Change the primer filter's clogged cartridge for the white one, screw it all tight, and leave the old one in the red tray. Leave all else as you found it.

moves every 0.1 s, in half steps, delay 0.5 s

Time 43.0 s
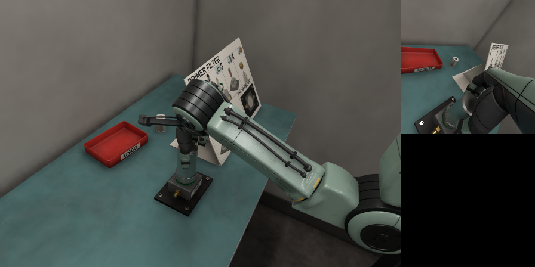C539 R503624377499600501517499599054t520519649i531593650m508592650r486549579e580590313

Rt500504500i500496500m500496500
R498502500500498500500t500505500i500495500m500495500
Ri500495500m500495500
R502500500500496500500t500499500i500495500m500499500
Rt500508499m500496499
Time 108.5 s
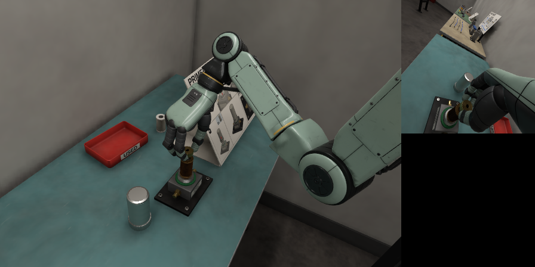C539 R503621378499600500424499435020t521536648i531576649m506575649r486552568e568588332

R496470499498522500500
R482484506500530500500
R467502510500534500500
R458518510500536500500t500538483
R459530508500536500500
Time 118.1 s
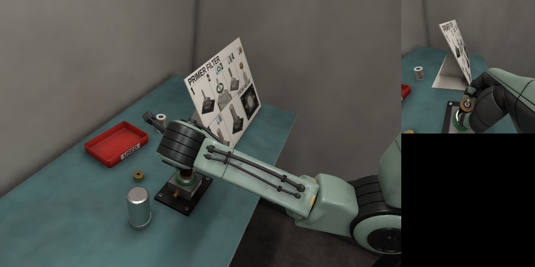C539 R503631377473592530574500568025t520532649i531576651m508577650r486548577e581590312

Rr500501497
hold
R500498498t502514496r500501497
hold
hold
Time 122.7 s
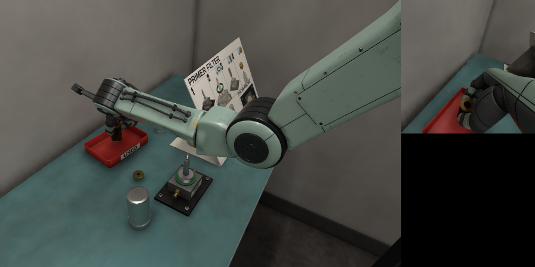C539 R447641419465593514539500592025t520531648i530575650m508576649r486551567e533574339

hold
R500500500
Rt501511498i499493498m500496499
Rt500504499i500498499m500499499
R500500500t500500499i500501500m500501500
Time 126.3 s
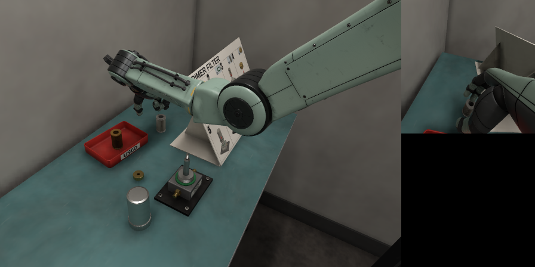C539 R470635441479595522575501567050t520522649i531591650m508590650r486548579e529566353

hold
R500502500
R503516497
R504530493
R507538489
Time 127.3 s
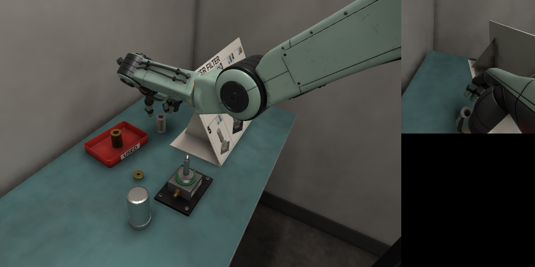C539 R478641446483596523581500559050t520522649i531591650m508590650r486548579e528563357

hold
R500500500
hold
Rt500502500i500498500m500498500
Rt500505500i500495500m500495500
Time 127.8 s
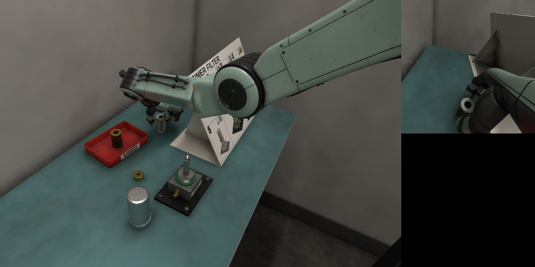C539 R479648444483596524581500559050t520522649i531591650m508590650r486548579e527562358

Rm500495500
Rt500504500i500495500m500495500
Rt500504500i500495500m500495500
Ri500495500m500495500
Rt500504500i500495500m500494500
Rt500504500i500495500m500494500
Rt500504500i500495500m500494500
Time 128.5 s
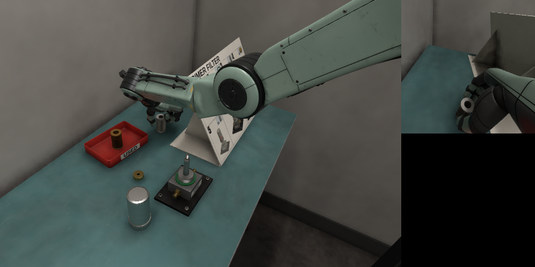C539 R479648444483596524581500559042t520525649i531587650m508586650r486548579e527562358

Rt499499500i500495500m500499500
Rt500504499i499499500m500498499
Rt500512497i499496498m500495497r500500498
Rt501519496i499494498m500492497r500500496
Rt501514497m500493498
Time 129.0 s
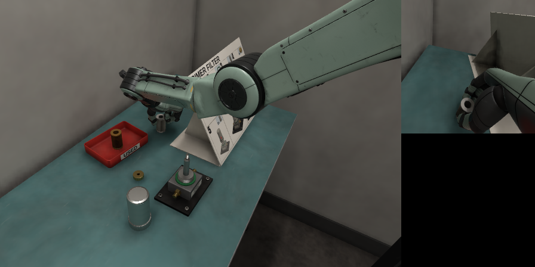C539 R479648444483596524581500559029t520530649i531579650m508578650r486548579e527562358

Rm500493498r500500497
Rr500500497
Rt501513497m500492497r500500497
Rr500501497
Rt500514497r500501497
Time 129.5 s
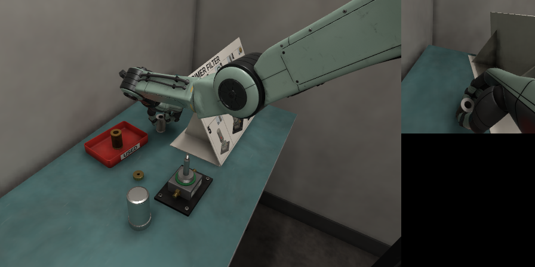C539 R479648444483596523581500559025t520532648i531577650m508576650r486549577e527562358

R500496500r500501497
R500482500t500515496i499493498r500501497
R497468495
R486460480500496500500r500501498
R472456464500492500500t501516496i498492498m500491497r500502499
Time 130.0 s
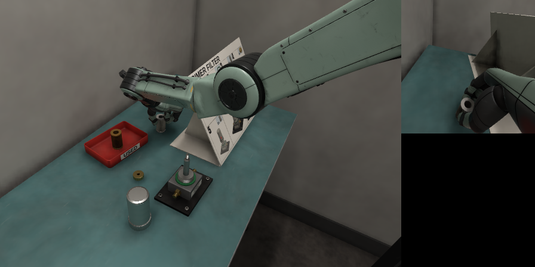C539 R479648444483596523581500559025t520532649i531577650m508576650r486549572e527562358

R458458446500488500500t501518495i498491497m499490496r500501499
R449462432500486500500
R457460424500486498500
R472458419500488498500
R493458420498488500500
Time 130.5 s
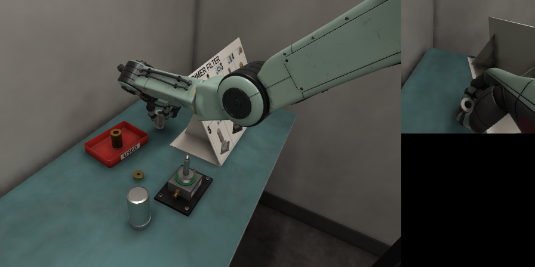C539 R478642443482596523580500560025t520532649i531577650m508577650r486551568e530566355

R511458422498486500500
R526456426498486500500
R538456427498488500500
R547460427498488500500
R553462427500486498500
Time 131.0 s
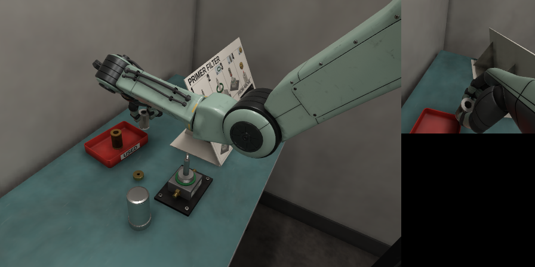C539 R467630424480596522573499569024t520532649i531576650m507576650r486552567e532573342

R560466430500486498500
R566472432498486500500
R565480438498488500500
R563488445499490498500
R555494454499490498500
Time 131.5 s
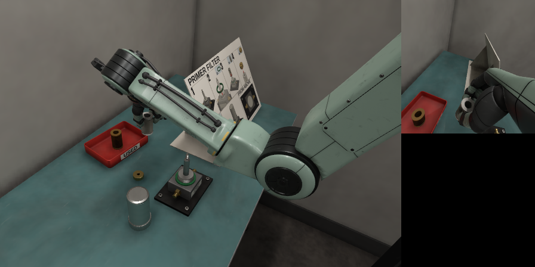C539 R475618403478596518563500577024t520532649i531576650m507576650r486552567e547583329

R548498462499492498500
R540500471499494498500
R532502477
R520502486
R507502496500500500500t500518495i499492498
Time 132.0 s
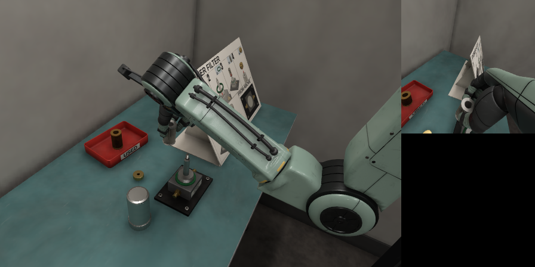C539 R493610385476596515553500585024t520532649i531577650m507576650r486552567e567589318

hold
hold
R500500500
R500506500
R500512500
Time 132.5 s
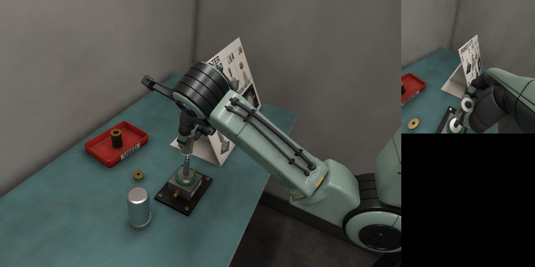C539 R503610377476596514549500587024t520532649i531577650m507576650r486552567e579590313

R502516500
R500516500
R500516500
R500516498
R500516498
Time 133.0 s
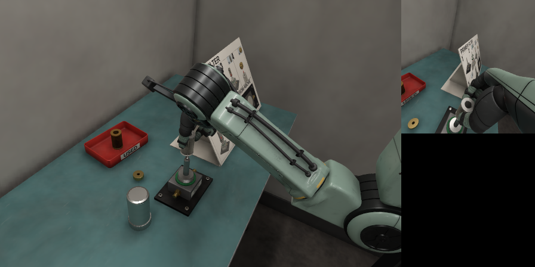C539 R503611377476596514549500587024t520533648i531577650m507576650r486552567e580590313

R500516500
R500522500
R500530500
R500534500
R500536500
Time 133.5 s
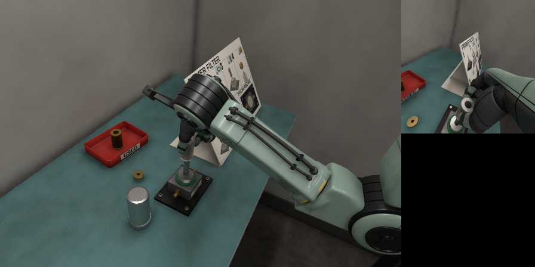C539 R503615377476596514549500587024t520533648i531577650m507576650r486552567e581590312

R500538500
R500534500
R500526500
R500518498
R500508500
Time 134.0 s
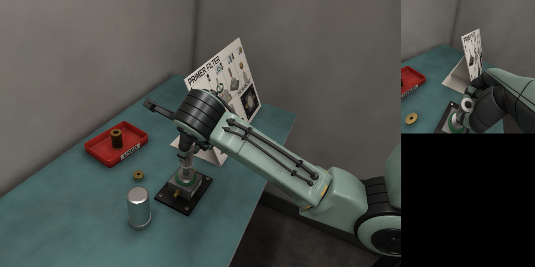C539 R503623377476596514549500587024t520533648i531577650m507576650r486552567e583590311

R500502500
hold
hold
Rt499509498i499496499m500495498
Rt499500500i500499500m500499500
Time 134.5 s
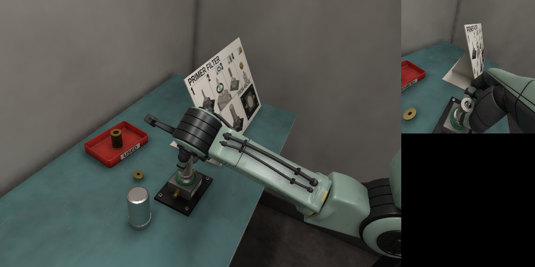C539 R503631377476596514549500587024t520533648i531577650m507576650r486552567e585590311

Rt500499500i500501500m500501500
hold
Rt501500500i500501500m500501500
Rt500499500i500501500m500501500
Rt500495500i500506500m500505500r500500501
Rt500492500i500510500m500512500r500498506
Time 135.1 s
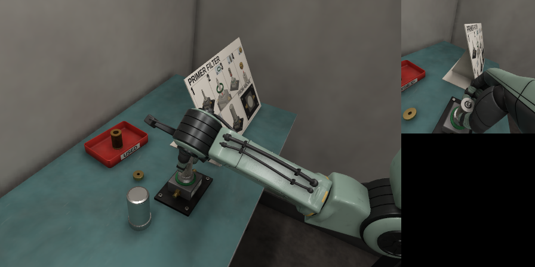C539 R503631377476596514549500587027t520531649i531577650m507577650r486552567e585590311

Rm501510500r500497508
Rt500497500m501505500r500497508
Rr500499506
Rt500501500r500500504
R500498500
R500496500
R502488499r500500501
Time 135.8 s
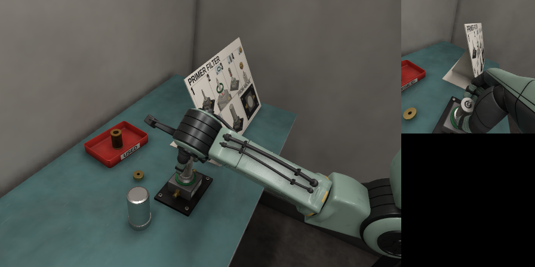C539 R503631377476596514549500587045t520524649i531587650m507588650r486549573e585590311

R502476499
R505464497500494498500
R505456497501482496500
R505450497501474494500
R507446498501468494500
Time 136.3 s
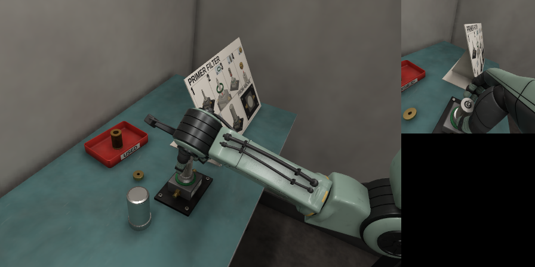C539 R503631377476596514549500587046t520524649i531589650m508589650r486548579e585590311

R504444499501466494500
R500442500502466492500
R483462504502466492500
R460496511500466492500
R449522516500466492500
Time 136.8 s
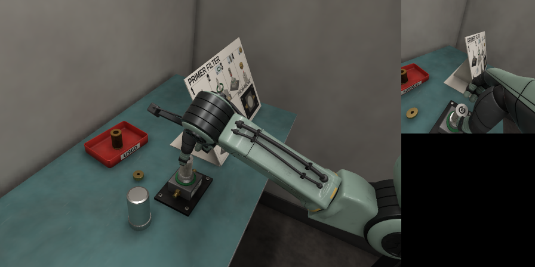C539 R504620376477597511538498592046t520524649i531589650m508589650r486548580e587590310

R449532516501466494500
R453536515501466494500
R453538513501466494500
R453540513503466495500
R455542514501466494500
